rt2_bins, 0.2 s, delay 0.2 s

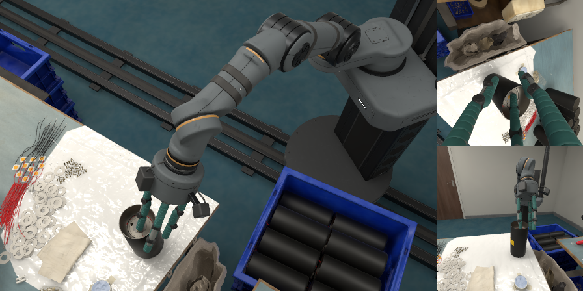R 782 259 910, 47 25 -84, 41 79 46, 52. Base. Camera 754 576 1782, -18 -46 -87, -93 37 0

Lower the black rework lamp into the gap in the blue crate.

0 128 128 128 128 128 128 232 128 128 128
